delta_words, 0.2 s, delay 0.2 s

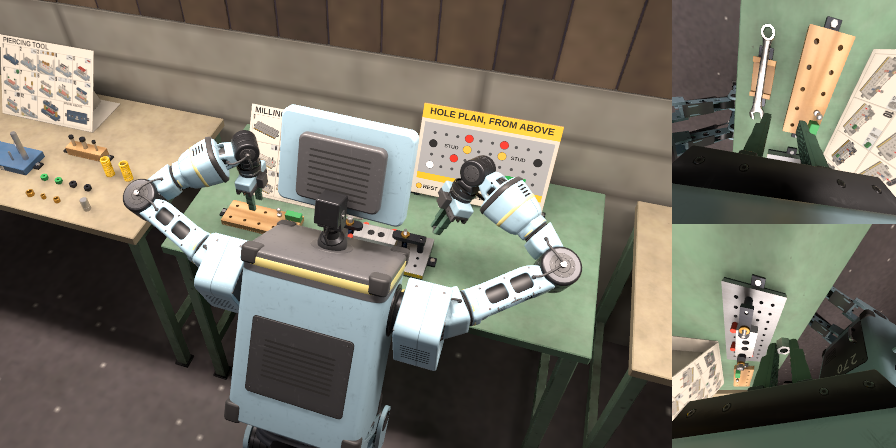R 232 1264 1163, -43 90 -8, 19 0 -98, 16. L -284 1301 1318, 0 100 0, 34 0 94, 36. Base. Camera 1468, -3 73 68, 100 4 0

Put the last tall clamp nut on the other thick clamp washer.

R left 12 down 2 away 10 ccw 40 close 16 L away 1
